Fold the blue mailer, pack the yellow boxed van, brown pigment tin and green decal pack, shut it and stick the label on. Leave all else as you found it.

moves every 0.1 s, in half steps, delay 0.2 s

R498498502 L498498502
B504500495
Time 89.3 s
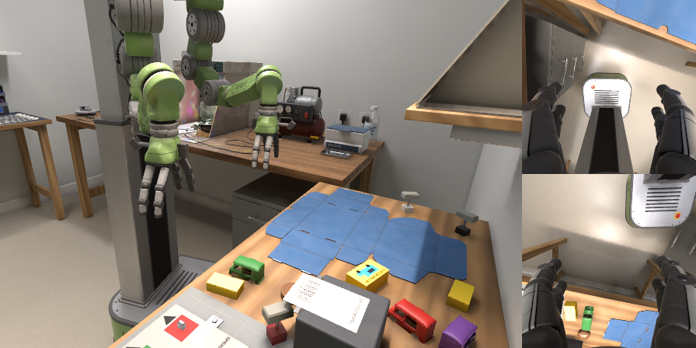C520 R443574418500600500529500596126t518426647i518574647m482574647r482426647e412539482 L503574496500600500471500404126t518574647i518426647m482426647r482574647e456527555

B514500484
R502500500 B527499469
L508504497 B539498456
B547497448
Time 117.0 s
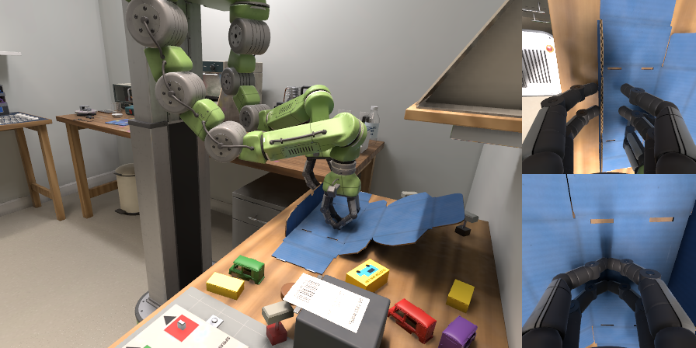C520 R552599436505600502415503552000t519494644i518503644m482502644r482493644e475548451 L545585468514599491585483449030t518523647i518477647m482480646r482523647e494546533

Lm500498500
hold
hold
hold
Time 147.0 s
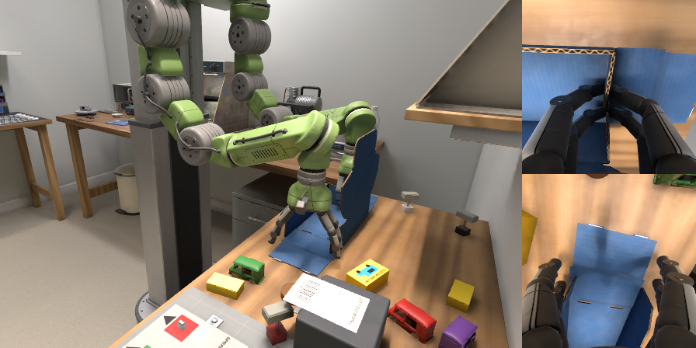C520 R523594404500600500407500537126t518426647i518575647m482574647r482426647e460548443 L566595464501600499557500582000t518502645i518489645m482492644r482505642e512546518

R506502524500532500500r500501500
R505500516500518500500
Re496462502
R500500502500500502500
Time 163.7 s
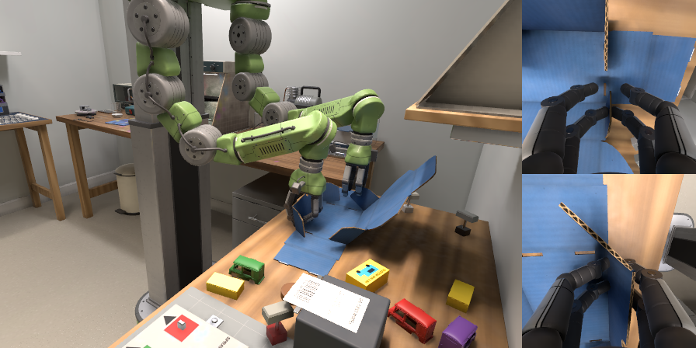C520 R526598437493600503413492549000t519496645i518508647m482508646r482495645e457551454 L569587464500600500550500587029t519523646i518477647m482494644r482508644e515541516

L482510503
Rt500524486 L484512503
L486512505
L486514507
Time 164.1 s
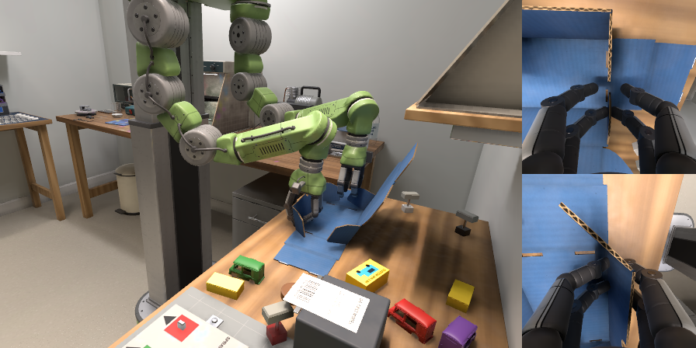C520 R526598437493600503413492549000t519496645i518508647m482508646r482495645e457551454 L566589465500600500550499587029t519523646i518477647m482494643r482508644e512543518

L488514507
L488516507
L490516507
L494510502
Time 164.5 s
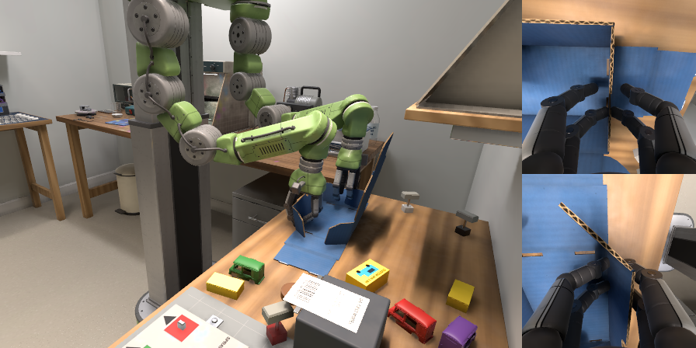C520 R526598437493600503413492549000t519496646i518508647m482508646r482495645e457551454 L563591466501600500550499587029t519523646i518477647m482494643r482508644e510544519

hold
L498502500
hold
Lt500491500i500509500m500509496
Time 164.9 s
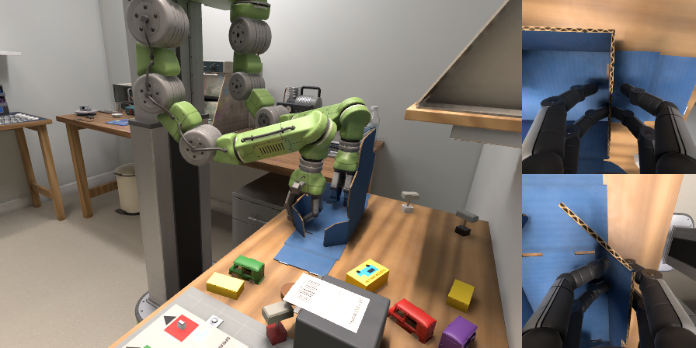C520 R526598437493600503413492549000t519496646i518508647m482508646r482495645e457551454 L562593467500600500550499587029t519523646i518477647m482494643r482508644e509545520

Lt500482497i500513497m500514493
Lt500482496i500514496
Ri500459470m500461471r500531480 Lt500485496i500514495
Li500512496
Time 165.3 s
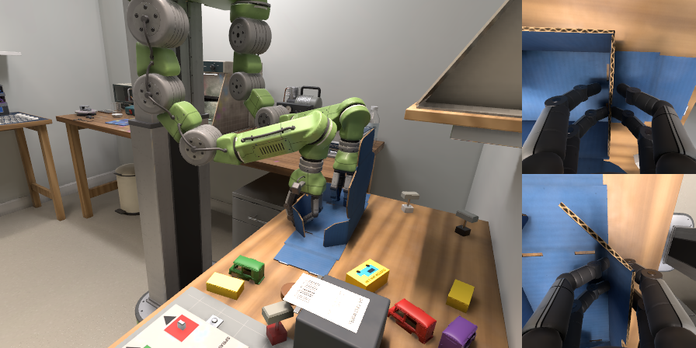C520 R526598437493600503413492549000t519496646i518508647m482508646r482495645e457551454 L562593467500600500550499587014t519514646i518484646m482494643r482508644e509545520

Lt500488495i500512495
Lt500484493i500512495
hold
hold
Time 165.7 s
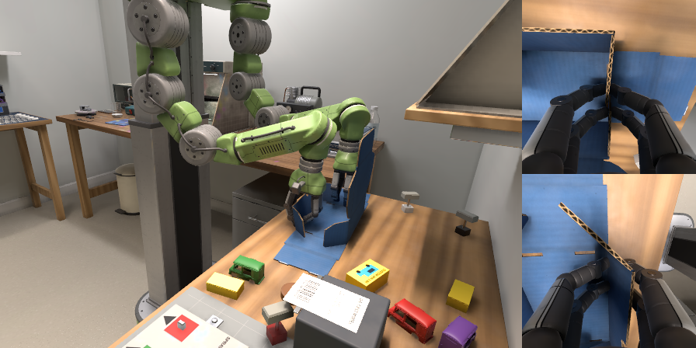C520 R526598437493600503413492549000t519496646i518508647m482508646r482495645e457551454 L562593467500600500550499587000t519504644i518490645m482495643r482508644e509545520

Lt500495495m500511494
Lt500495493m500514492
Lt500493492
Lt500489492
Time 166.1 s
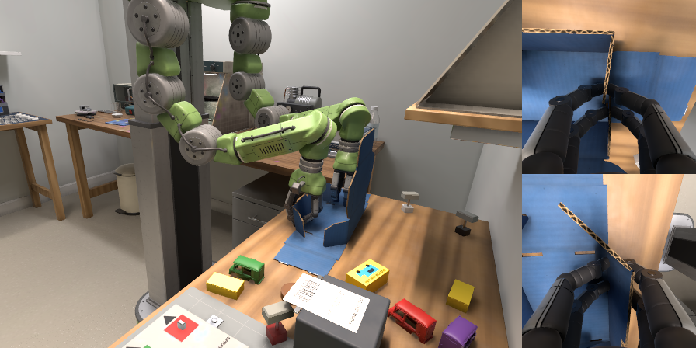C520 R526598437493600503413492549000t519496646i518508647m482508646r482495645e457551454 L562593467500600500550499587000t518502644i518488645m482495643r482508644e509545520

R496508502502502502500t500520489i500464476m500465477r500527484 Lt500486492
R496504502504502504500t500509496i500483492m500484492r500512494 L500504500
R498500502504502506500t500499500i500500501m500499500r500500501 L500508500
R500496500500502502500i500501500m500501500r500499500 L500512502
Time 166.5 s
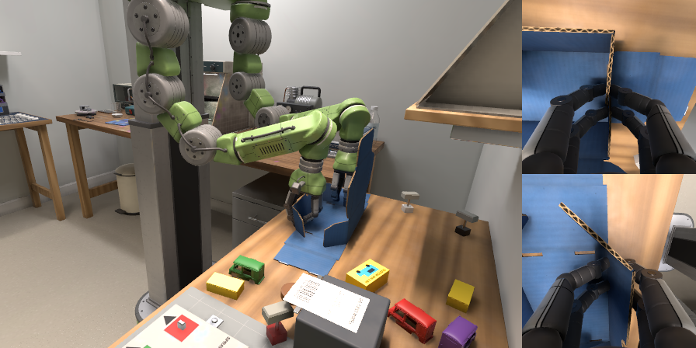C520 R526598437493600504414492550000t519495646i518508647m482508646r482495645e458551454 L562593467500600500550499587000t518504643i518490644m482495643r482509644e509545520

R498492500498500494500t500499499i500501499m500501499r500499499 L500514502
R498472502495500490500t500499499i500501499m500501499r500499499 L500518502
R498448502495500492500t500496499i500504499m500504499r500496499 L498520502
R500438500498500494500t500489501i500510500m500510500r500489501 L498524502
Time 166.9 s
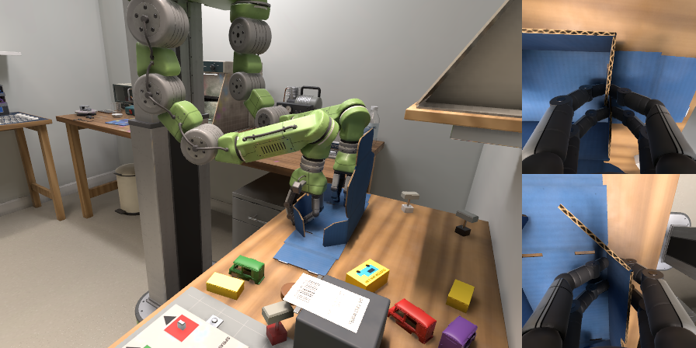C520 R526597437493600504414491550001t519493646i518510648m482510647r482492646e458551454 L562594467501600500550500587000t518503642i518490644m482496642r482509644e509546520

R500438498498500494500t500484501i500516499m500516499r500484501 L498526504
R495444482496500494500t500482501i500518499m500518500r500481501 L498524504
R489454463t500483500i500517499m500517500r500481500
R483472437t500483500i500516500m500517500r500481500
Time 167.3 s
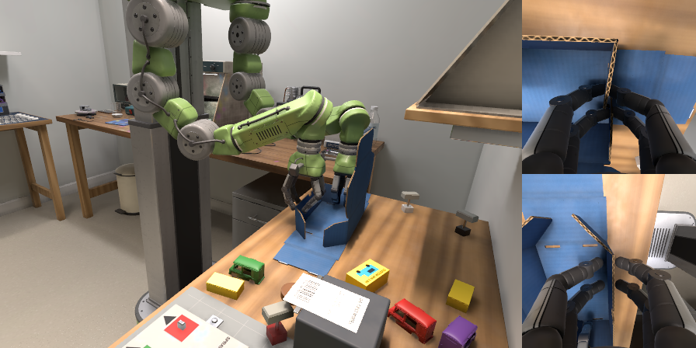C520 R526585437498600501414498550021t519482646i518519647m482519646r482483646e456547454 L563595466501600500550500587000t518503642i518489644m482497641r482510644e509546520

R480488415500500500500t500483500i500517500m500517500r500481500 L496518506
R477498405t500482500i500518500m500518500r500481500
R479498407t500482500i500518500m500518500r500481500
R484504413498498500500t500483500i500518500m500518500r500481500
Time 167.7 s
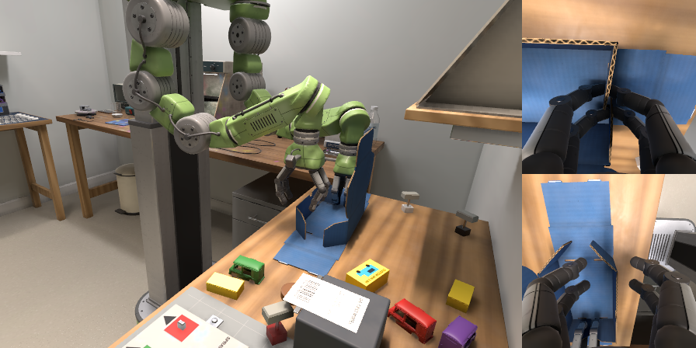C520 R522578424500600500414500550065t519460647i518540647m482541646r482460646e455543451 L563596466501600500550500587000t518502642i518489644m482497641r482510644e509546520

R492514418498496500500t500484500i500518500m500518500r500482500
R503528434498492500500t500485500i500517500m500516500r500484500
R514538451498490500500
R519542461498490500500t500495500
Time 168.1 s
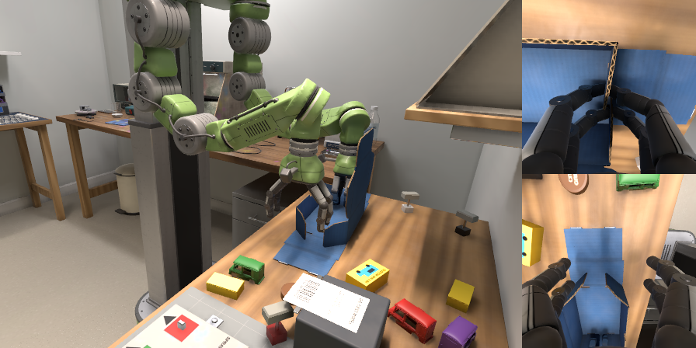C520 R518580404500600500413500549111t519437647i518563647m482564647r482436647e457542444 L563596466501600500550500587000t518502642i518489644m482497641r482510644e509546520

R522542466498490498500m500501500
R525538484498484498500
R527530508498476498500
R526520530498480500500
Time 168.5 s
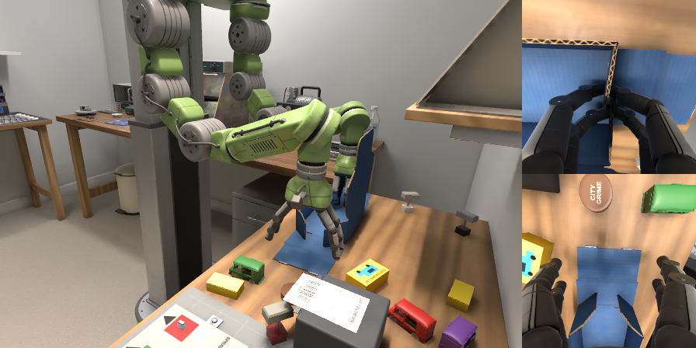C520 R521589394500600500409500542126t519426647i518574647m482574647r482426647e462544439 L563596466501600500550500587000t518502642i518489644m482497641r482510644e509546520

R521512543500490500500
R505504540
R486500533500498500500
R484498529500508500500
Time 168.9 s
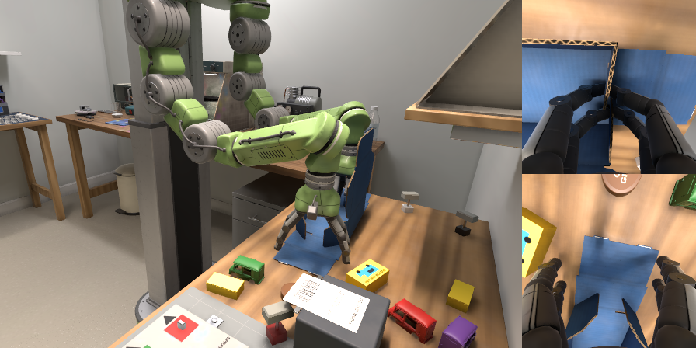C520 R527594399500600500405500530126t519426647i518574647m482574647r482426647e464545440 L563596466501600500550500587000t518502642i518489644m482497641r482510644e509546520

R490498529500520500500
R498498526500528500500
R504500524500532500500
R503502516500522500500
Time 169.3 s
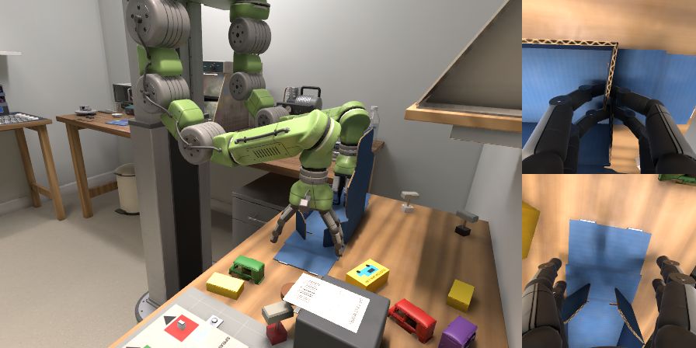C520 R524594405500600500407500536126t519426647i518574647m482574647r482426647e460547444 L563596466501600500550500587000t518502642i518489644m482497641r482510644e509546520

R501500508
hold
Re496460500
R500500500
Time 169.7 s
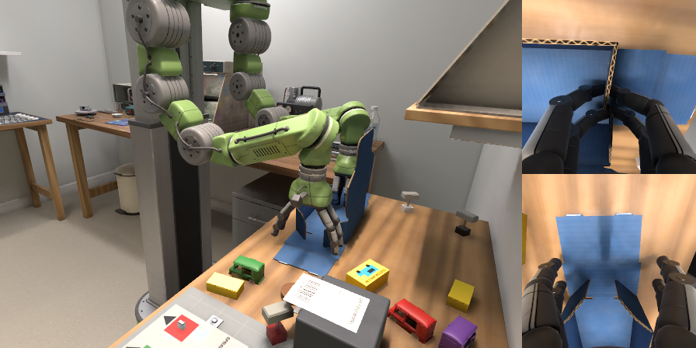C520 R525594409500600500413501550126t519426647i518574647m482574647r482426647e459548445 L563596466501600500550500587000t518502642i518489644m482497641r482510644e509546520

hold
Re496460500
R502500502
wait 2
R504500502500502500500t500501500i500498500m500498500r500502500
R510502503t500507500i500492500m500493500r500508500
R510502503t500512500i500488500m500488500r500512500
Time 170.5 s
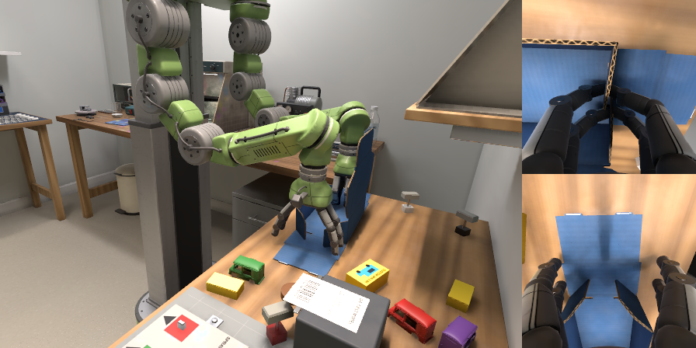C520 R525594409500600500413500550126t519426647i518574647m482574647r482426647e459548445 L563596466501600500550500587000t518502642i518489644m482497641r482510644e509546520

R508500503t500511500i500489500m500489500r500511500
R506500504t500508499i500490499m500489499r500510499
R506500504t500505499i500490499m500489499r500510499
R506500506t500505500i500489500m500489500r500511500
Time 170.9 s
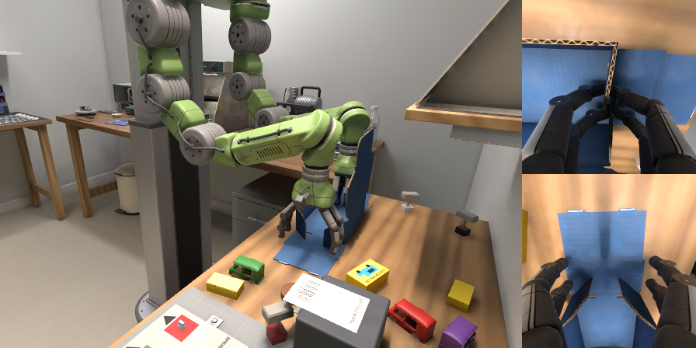C520 R527594409500600500414500551108t519438647i518562647m482562647r482438647e461548445 L563596466501600500550500587000t518502642i518489644m482497641r482510644e509546520

R508500505t500506500i500488500m500487500r500512500
R508500505t500508500i500488500m500487500r500512500
R508500505t500508500i500488500m500488500r500512500
R507500508t500509500i500488500m500488500r500512500
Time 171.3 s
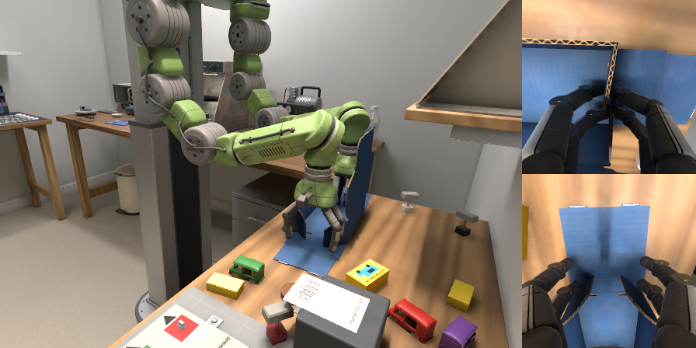C520 R528594410500600500414500551088t519445647i518549647m482548647r482451647e462548445 L563596466501600500550500587000t518502642i518489644m482497641r482510644e509546520

R505500508t500509500i500488500m500488500r500512500
R505498508t500509500i500488500m500488500r500512500
R505496508t500510500i500490500m500502500r500507500
R505492508t500512500i500495500r500497500
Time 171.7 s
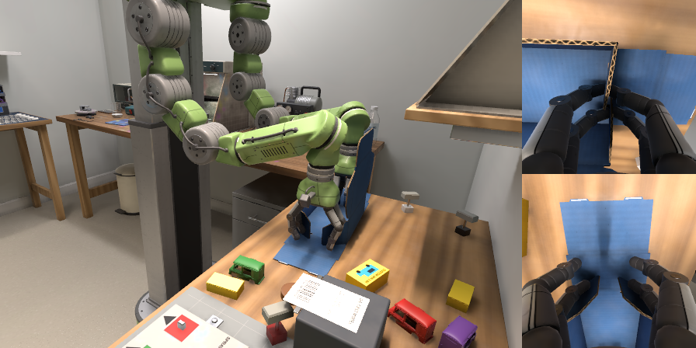C520 R530594411500600500414500551062t519456647i518534647m482534647r482465647e462548445 L563596466501600500550500587000t518502642i518489644m482497641r482510644e509546520

R505488510t500512500i500496500
R505486510t500502499i500496499m500494499r500505499
R505486508t500508498i500482495m500478496r500523495
R504484506t500518493i500470487m500464488r500537487
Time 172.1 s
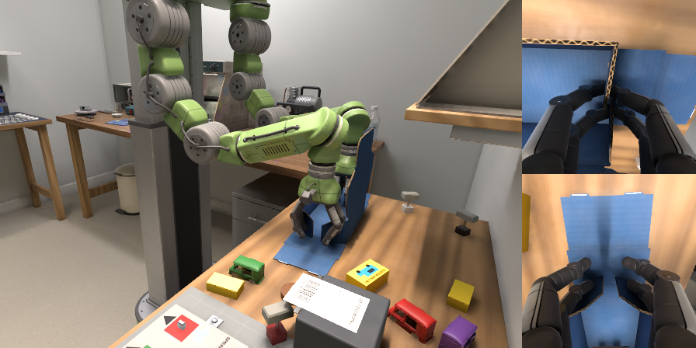C520 R531593412500600500414500551039t519470647i518526647m482535647r482467647e463547445 L563596466501600500550500587000t518502642i518489644m482497641r482510644e509546520

R502484506t500527489i500465481m500459481r500541480
Rt500519494i500482491m500474489r500523490
Rt500488506i500525510m500518508r500480508
R502498502i500526511r500479508
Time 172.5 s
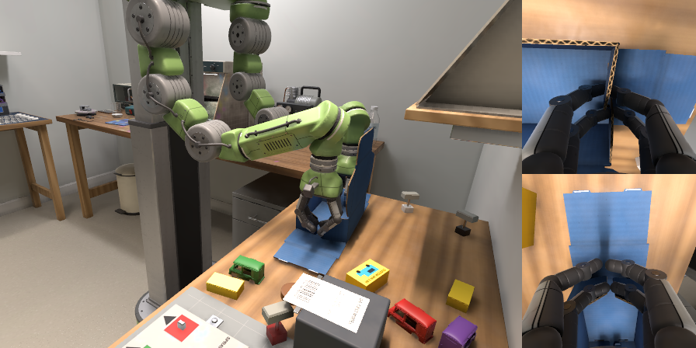C520 R531590413500600500414500551000t519488640i518499636m482507639r482496638e464546445 L563596466501600500550500587000t518502642i518489644m482497640r482510644e509546520

Ri500522508
Rm500511502r500490502
Rr500497500
Rr500500501
